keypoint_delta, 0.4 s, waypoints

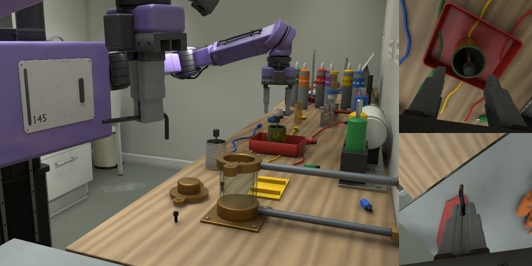R -62 83 487, 2 100 1, 69 -1 -73, 4. L 230 191 1170, 0 100 0, 99 0 -15, 51. Base. Camera 323, 0 22 98, 100 0 0

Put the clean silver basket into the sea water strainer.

R500500500502500496496500503 L375480398 B500500500
